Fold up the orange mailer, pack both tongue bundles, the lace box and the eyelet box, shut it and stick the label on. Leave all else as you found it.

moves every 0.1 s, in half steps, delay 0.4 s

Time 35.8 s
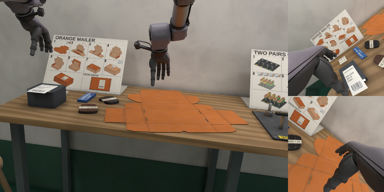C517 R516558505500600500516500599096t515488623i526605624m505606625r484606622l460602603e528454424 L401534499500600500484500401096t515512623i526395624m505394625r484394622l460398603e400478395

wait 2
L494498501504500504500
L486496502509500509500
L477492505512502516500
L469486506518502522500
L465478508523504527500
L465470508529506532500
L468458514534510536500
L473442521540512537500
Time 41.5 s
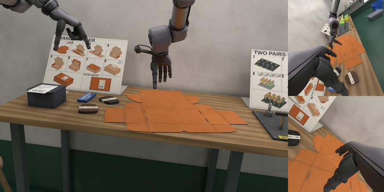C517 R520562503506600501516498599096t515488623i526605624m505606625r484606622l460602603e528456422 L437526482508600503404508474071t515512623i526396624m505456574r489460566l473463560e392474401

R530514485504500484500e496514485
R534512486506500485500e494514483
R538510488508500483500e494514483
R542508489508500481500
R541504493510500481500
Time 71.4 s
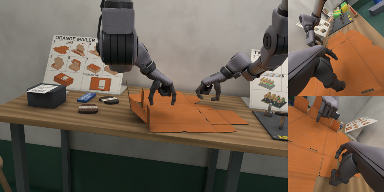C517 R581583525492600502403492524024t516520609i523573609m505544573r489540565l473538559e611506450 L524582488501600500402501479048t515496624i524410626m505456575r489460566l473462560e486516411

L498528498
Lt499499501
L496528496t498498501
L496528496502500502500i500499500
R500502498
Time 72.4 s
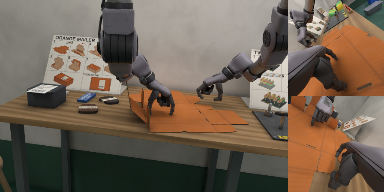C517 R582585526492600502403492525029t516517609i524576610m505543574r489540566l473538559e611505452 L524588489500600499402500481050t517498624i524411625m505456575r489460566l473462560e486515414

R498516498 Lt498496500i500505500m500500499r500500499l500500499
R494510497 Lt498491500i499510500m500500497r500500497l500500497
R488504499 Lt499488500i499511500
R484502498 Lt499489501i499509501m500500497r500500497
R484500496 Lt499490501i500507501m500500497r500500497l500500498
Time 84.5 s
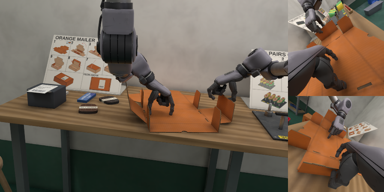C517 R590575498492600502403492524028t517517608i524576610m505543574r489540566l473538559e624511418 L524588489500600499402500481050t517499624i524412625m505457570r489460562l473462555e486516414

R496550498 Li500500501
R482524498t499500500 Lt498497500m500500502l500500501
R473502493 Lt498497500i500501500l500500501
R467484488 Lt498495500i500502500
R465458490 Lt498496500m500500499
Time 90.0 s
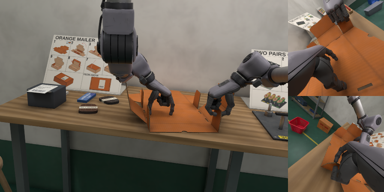C517 R573578461500600500400500507001t516533609i522554610m505544574r489540566l473538560e613510389 L524588489501600499402501481050t517499624i524412626m505456572r489460564l473462558e486515414

Rt502515492i499489492 Lt498496501r500500498
R500500498t502514493i500492495m500500497r500500497l500500497 Li500501501
Rt502516493i499491495m500500497r500500497l500500498 Lt498497500m500500501r500500501l500500501
Rt502515493m500500497l500500498 Lt498496500
Ri499490494m500500497r500500497l500500498 Lt498495500i500502500
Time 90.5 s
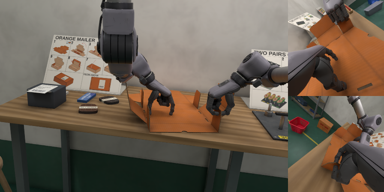C517 R573579461500600500400500507000t516535608i521548606m505545573r489540563l473538557e613510389 L524588489501600499402501481050t517499624i524412626m505456569r489459562l473462556e486515414

Rm500500497l500501498 Lt498496501l500500499
Rm500500497r500501497l500501498 Li500501500
Lt498497501
Rm500500497r500501498l500501498 Lm500500501l500500501
R502500500 Lt498496500r500501501
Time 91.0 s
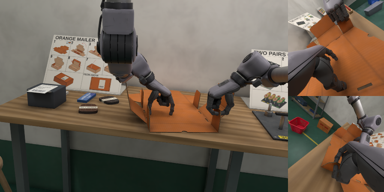C517 R573578461500600500400500507000t515536608i521549607m505545568r489540559l473538554e613510388 L524588489501600499402501481050t517499624i524412625m505456570r489459563l473462557e486515414

R499496506 Li500502500
R498490516m500500498r500501499l500501499 Lt498495500m500500499r500500499
R495486530 Lt498496501l500500499
R493486539 Lt498497501i500501501r500500499
R492488553 Lm500500501r500500501
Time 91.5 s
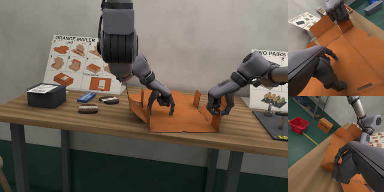C517 R573578461500600500400500507000t515536608i521549607m505545565r488541557l472539551e613510389 L524588489501600499402500481050t517499624i524411625m505456571r489460563l473462557e486515414

R491494563 Ll500500501
R488504565
R489514563i499489491r500501500 Lt498495500i500502500
R491524557 Li500503500m500500499r500500499l500500499
R494530550 Lm500500498
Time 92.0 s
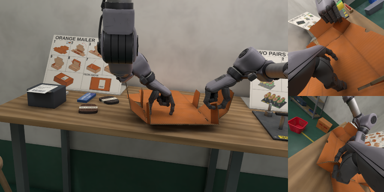C517 R571575472500600500400500507000t515536608i521549608m505545563r488542556l472540551e611513398 L524588489500600500402500481050t517499624i524412625m505457571r489459563l473462556e486515414

R495534540 Li500502501
R496534532t503510496i499491494 Lt498496501
R498522518t501503498i500497498 Lt498497501i500501501m500500501
Rt500499500i500501500 Lr500500501l500500501
Lm500500502
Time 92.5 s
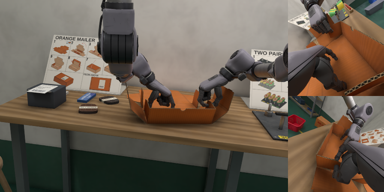C517 R569580486500600500400500507000t514537608i521549607m505545563r488543556l472540551e607515412 L524588489500600500402500481050t517499624i524411625m505456570r489459562l473462556e486515414

Rt500499500i500501500
Rt500499500i500501500 Lt498496500i500502500
Rt500497500i500503500 Lt498495500m500500499
Rt501493500i501509501m500500502r500499503l500499502 Lr500500499l500500499
Rt501490500i501513501m500498508r500498506l500499504 Lt498496501i500502501
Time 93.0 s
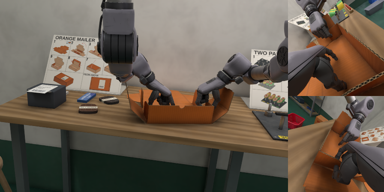C517 R569583488500600500400500507000t514535608i521550608m505545562r488543556l472540551e606515415 L524588489500600500402500481050t518499624i524412625m505457571r489459563l473462557e486515414

Rt501489501i501515502m500497509r500497507l500499505
Rt500490501i501514501m500499509r500498506l500499505 Lt498497501i500501501
Rt500492502m500500507r500499504l500499504 Lm500500501r500500501l500500501
Rt500497500m500501508l500499503 Lt497496500i500502500
Ri500502500m500501509r500500502l500499502 Lt498494500i500503500m500500499
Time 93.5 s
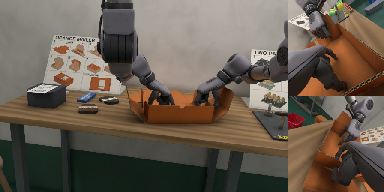C517 R569582489500600501400500507014t515525608i522563609m505543567r489541561l473539554e606515415 L524588489500600500402500481050t518499624i524411625m505456570r489459562l473462556e486515414

Rt500502499m500502510r500500501 Lr500500499l500500499
R501508490 Lt498495501i500503501m500500498r500500498
Lt497496501i500502501
Rm500501505 Lm500500501r500500501
Rm500500503 Lt497497500i500501501l500500501
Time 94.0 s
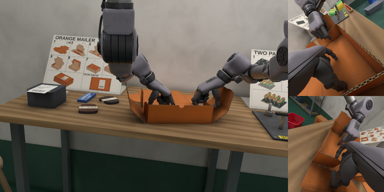C517 R569582489500600501400500507025t515519609i523573609m505544576r489540566l473537559e606515415 L524588489500600500402500481050t518499624i524411625m505456570r489459563l473462557e486515414

R501504490m500499502 Lt497496500i500502501
R501480492m500499500 Lt498495500
R502452498m500499499 Lr500500499
R500434514m500501499 Lt497497500i500501500
R498432534504496500500m500500496
R495454560508492501500m500500496 Lm500500501r500500501
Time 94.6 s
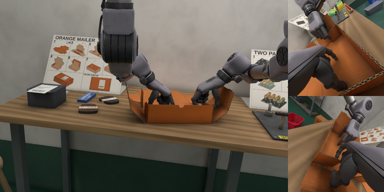C517 R569581489500600501400500507024t515520608i523573609m505544579r489540566l473537559e606515415 L524588489501600500402501481050t518499624i524411626m505456570r489459563l473462557e486516414

R494480582512488501500 Lt497498501i500500501
R491494598516484500500 Lm500500501r500500502l500500501
R490500600518484500500 Lm500500501
R491502598518484500500 Lm500500501
R493506592516486500500t501502500i500499500 Lt498497500i500501500
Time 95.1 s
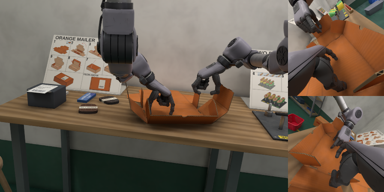C517 R568568498500600505400499503023t515520608i523573609m505544575r489540566l473537559e606514424 L524588489501600500402501481050t517499624i524411625m505457571r489459563l473462557e486515414

R497526560510490501500t500505500i499495500 Lt498495500i500502500
R499546528506496501500 Li500503500m500500498r500500498l500500499
R499556506i500495500 Li500502501l500500498
R498548500i499495500 Lt498496501
R500528498t500501500 Lt498497501i500501501
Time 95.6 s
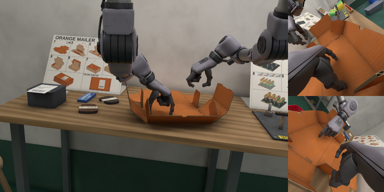C517 R566568525498598519401500489022t515521608i523573609m505544575r489540566l473537559e603508446 L524588489501600500402501481050t518499624i524411626m505457572r489459564l473462558e486515414

Rt501502500 Lm500500501r500500501l500500501
Rt500503500 Lt497498500
Rt500503500i500498500 Lt497497500i500501500
Rt500504500i500495500 Lt498495500i500503500
Lt498496500i500502500m500500499r500500499
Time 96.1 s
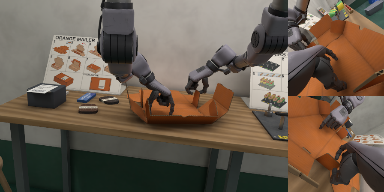C517 R566578527497598520401500488014t515526608i522565609m505544575r489540566l473537559e602507450 L524588489501600500402501481050t518499624i524411626m505457570r489459562l473462556e486515414

Rt500503500i500495500 Li500501501
Rt500503500i500495500 Lt498497501
Rt500503500i500495500 Lm500500501r500500501
Rt500503500i500495500
Rt500504500i500495500 Lt497498500i500500499r500500502l500500501
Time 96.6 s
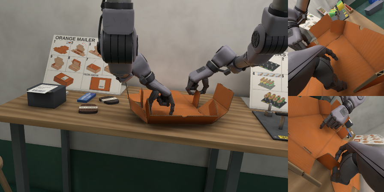C517 R566578527497598521401500488007t516530608i522560609m505544575r489540566l473537559e602507450 L524588489501600500402501481050t518499624i524411625m505456571r489459563l473462557e486515414

Rt500504500i500495500 Lt497496500i500501500m500500501
Rt500504500 Lt498495500i500503500m500500499r500500499l500500499
Rt500502499i500498499 Lt498496501i500502501
Rt501507496i500493495m500500497r500500498l500501499 Li500501501
Rt502512492i499489491r500500497l500500497 Lt498497501
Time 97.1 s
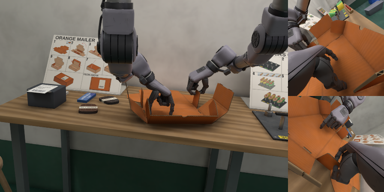C517 R566578527497598521401500488000t516535609i521552610m505544575r489540566l473537559e602507450 L524588489501600500402500481050t518499624i524411625m505457571r489459564l473462558e486515414

Rt502514492i499487490m500500497 Lm500500501r500500501l500500501
Rt502515492i499486490m500500497r500500497l500500498
Rm500500497r500500497l500500498 Lt498496500i500502500
Rm500500497l500500498 Li500503500m500500499r500500499l500500499
Rm500500497r500500497l500500498
Li500502501
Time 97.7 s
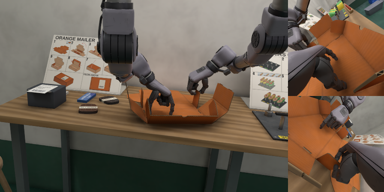C517 R566579527497598520401500488000t516537608i521551609m505544571r489540563l473537556e602507450 L524588489500600500402500481050t518499624i524411626m505457571r489459563l473462557e486515414

Rm500500497r500501497l500501498 Lt498497501
Li500501501
Rm500500497r500501498l500501498 Lm500500501r500500501l500500501
R502500496 Lt497498500
R503498492 Lt498496500i500502500
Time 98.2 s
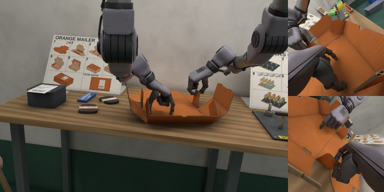C517 R566578527497598520401500488000t516537608i521551610m505544567r489540559l473538554e602507449 L524588489501600500402501481050t518499624i524411625m505457570r489459563l473462556e486515414

R504492486m500501499r500502499l500501499 Lt498495500i500503500m500500499r500500499
R503488474 Ll500500499
R504486462 Lt498496501i500502501
R506488448 Lt497497501
R507492436 Li500501501m500500501r500500501
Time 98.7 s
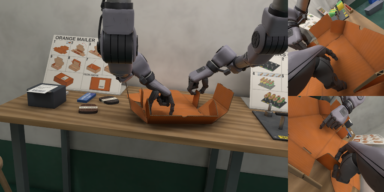C517 R566578526497598521401500488000t516537608i521551610m505544564r488541556l473539552e602508448 L524588489501600500402501481050t518499624i524411625m505457571r489459563l473462557e486515414

R506502430t503513493i499485488l500501500 Lt497498500l500500501
R506512428 Lt498496500i500502500
R506522430 Lt498494500i500503500m500500499r500500499
R505530436 Ll500500499
R504534446 Lt498495501i500502501
